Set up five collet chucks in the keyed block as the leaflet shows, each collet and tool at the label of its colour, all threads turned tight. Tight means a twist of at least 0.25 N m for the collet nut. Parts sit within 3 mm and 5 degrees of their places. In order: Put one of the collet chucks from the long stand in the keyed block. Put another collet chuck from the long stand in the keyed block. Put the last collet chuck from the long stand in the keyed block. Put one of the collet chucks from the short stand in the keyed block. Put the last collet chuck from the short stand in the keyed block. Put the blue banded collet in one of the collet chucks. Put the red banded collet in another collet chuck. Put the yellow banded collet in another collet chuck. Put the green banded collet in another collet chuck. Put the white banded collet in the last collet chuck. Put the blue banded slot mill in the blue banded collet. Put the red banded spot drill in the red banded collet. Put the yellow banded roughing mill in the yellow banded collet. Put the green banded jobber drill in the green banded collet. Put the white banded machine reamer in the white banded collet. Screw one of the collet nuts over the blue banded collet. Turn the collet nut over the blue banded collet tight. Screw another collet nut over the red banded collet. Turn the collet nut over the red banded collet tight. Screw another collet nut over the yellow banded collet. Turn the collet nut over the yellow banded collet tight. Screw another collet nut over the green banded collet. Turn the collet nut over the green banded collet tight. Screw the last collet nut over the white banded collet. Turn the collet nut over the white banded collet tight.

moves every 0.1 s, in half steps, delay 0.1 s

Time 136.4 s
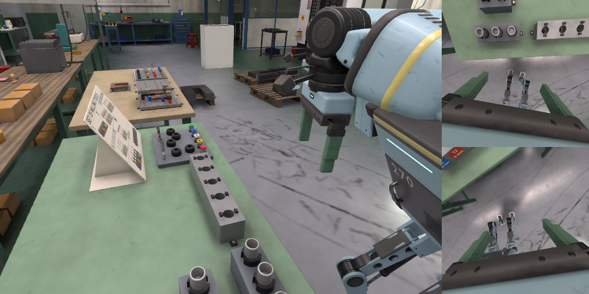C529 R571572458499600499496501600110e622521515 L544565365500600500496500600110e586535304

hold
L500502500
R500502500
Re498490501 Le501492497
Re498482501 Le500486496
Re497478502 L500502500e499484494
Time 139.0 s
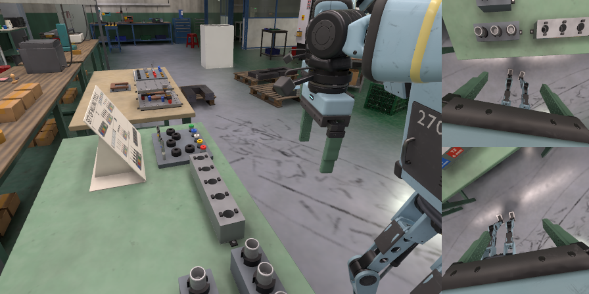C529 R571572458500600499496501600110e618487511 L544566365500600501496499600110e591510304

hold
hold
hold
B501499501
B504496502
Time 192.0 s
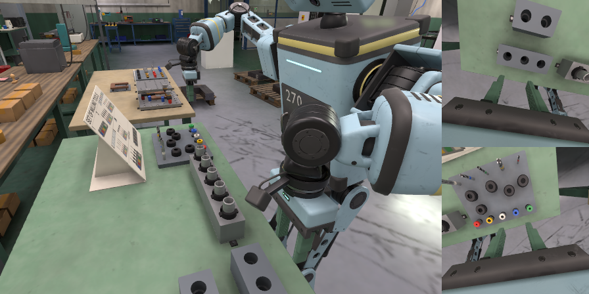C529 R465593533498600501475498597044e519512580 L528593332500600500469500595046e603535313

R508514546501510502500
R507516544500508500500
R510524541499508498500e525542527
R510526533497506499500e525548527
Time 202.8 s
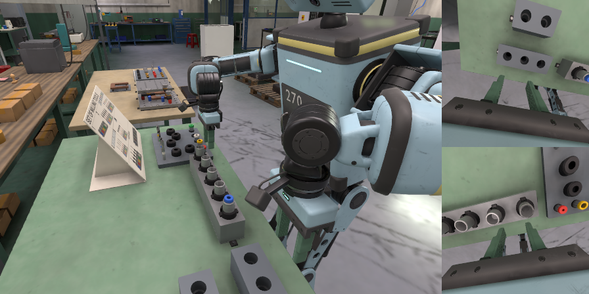C529 R488610458499600498468501595043e481562534 L528593332500600500469500595046e603535313

R478516598
R479532593
R480546585
R482556573
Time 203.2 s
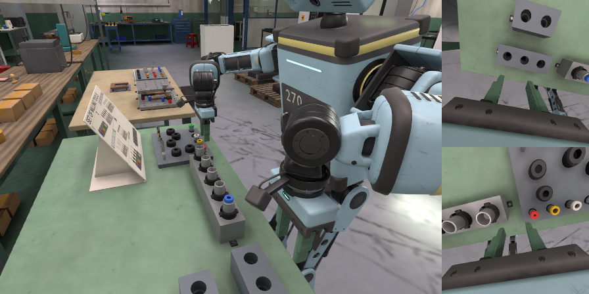C529 R483615479499600499468501595043e490561556 L528593332500600500469500595046e603535313

R486558556
R493548536
R497530518
R498514508
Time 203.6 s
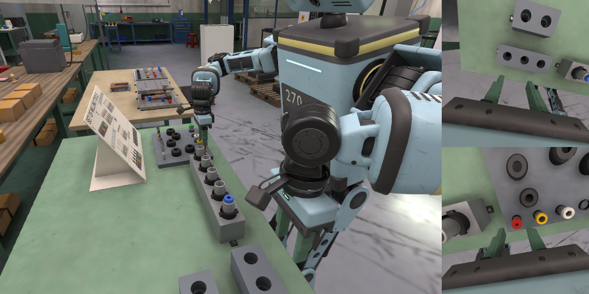C529 R481626490499600499468501595043e497563566 L528593332500600500469500595046e603535313

hold
hold
R501510497
R501520497500498500500
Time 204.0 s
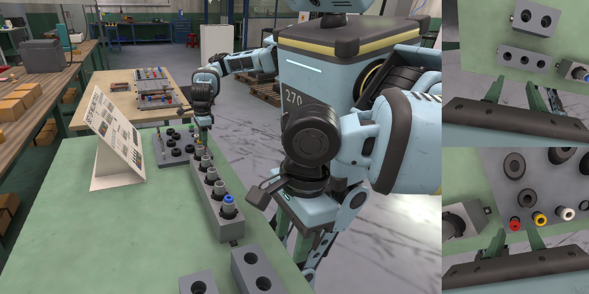C529 R480627490499600499468501595043e498563567 L528593332500600500469500595046e603535313

R502524499
R500522500
hold
R500504500
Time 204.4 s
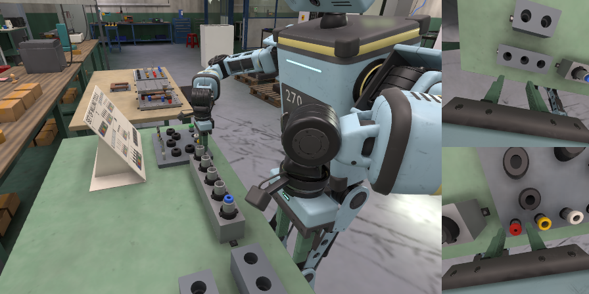C529 R480632490499600499467501594043e498565566 L528593332500600500469500595046e603535313

R500500500500500500460
R500500500502500499460
R500500500500500500460
R500500500500500500471
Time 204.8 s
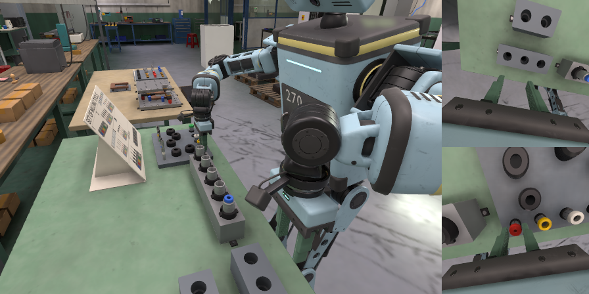C529 R480632490500600499467501594026e498565566 L528593332500600500469500595046e603535313

hold
hold
R500498500
R500484500
R501464495
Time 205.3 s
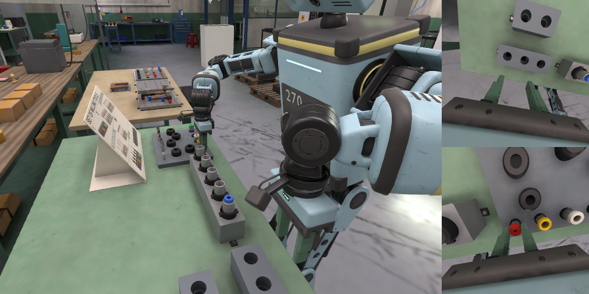C529 R480632490500600499467501594025e498565566 L528593332500600500469500595046e603535313

R505442476
R507428457e470478469
R512424440e460478451
R514424428e454482436
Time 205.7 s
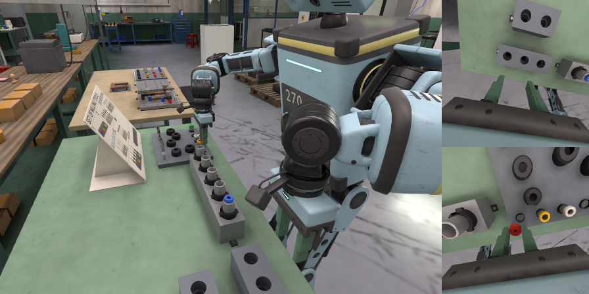C529 R481623487499600499467501594025e495562563 L528593332500600500469500595046e603535313

R517434417e452486421
R519448408
R519466401
R522486397
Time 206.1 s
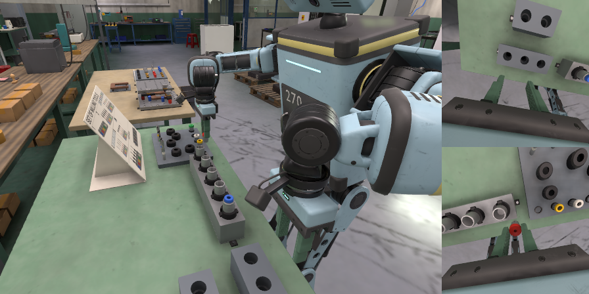C529 R485606468499600500467500594025e484559546 L528593332500600500469500595046e603535313

R522494395
R522496395
R522498395
R522498395
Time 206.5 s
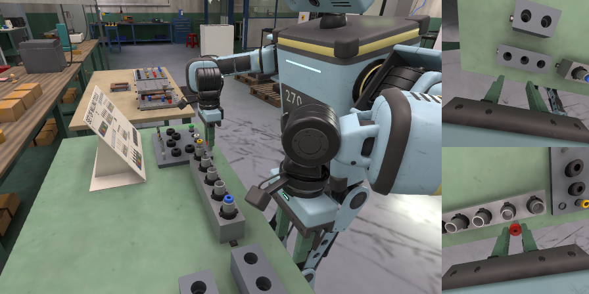C529 R491604445500600500467500594025e479559521 L528593332500600500469500595046e603535313

R522498395
R522498395
R521500400
R519502408
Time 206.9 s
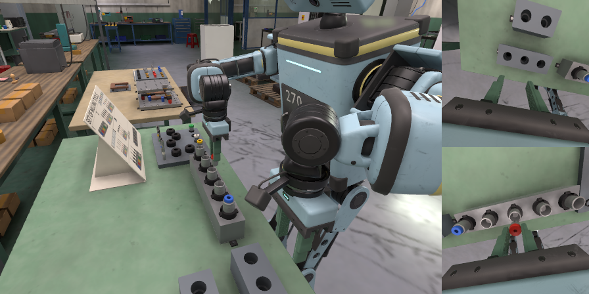C529 R495604424500600500467500594025e481559497 L528593332500600500469500595046e603535313

R514508432
R508512458
R503508482
R500502496
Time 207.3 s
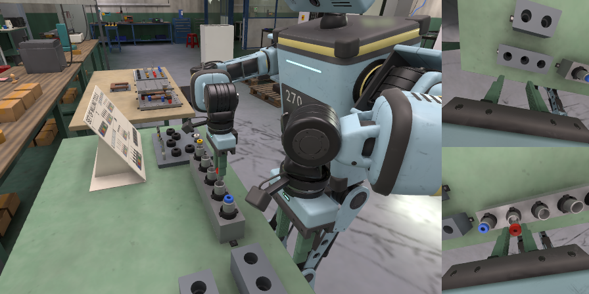C529 R500605406500600500467500594025e485558482 L528593332500600500469500595046e603535313

hold
hold
R498514501
R497526502
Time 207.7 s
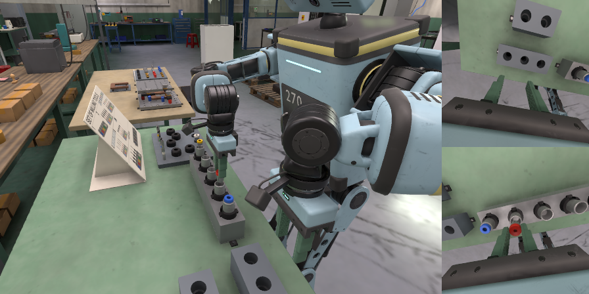C529 R500606405500600499467501594025e486559482 L528593332500600500469500595046e603535313

R497530502
R498528501498500501500
R500526500
R500520500
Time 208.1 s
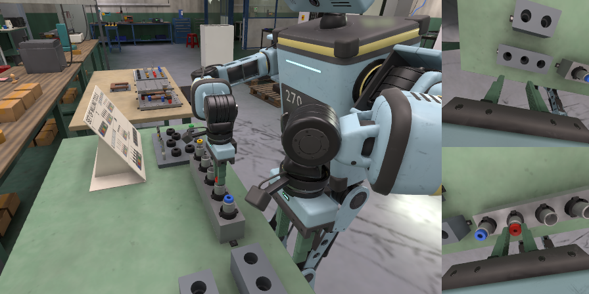C529 R499612405500600499467501594025e486562483 L528593332500600500469500595046e603535313

R500510500
hold
hold
R500500500
hold
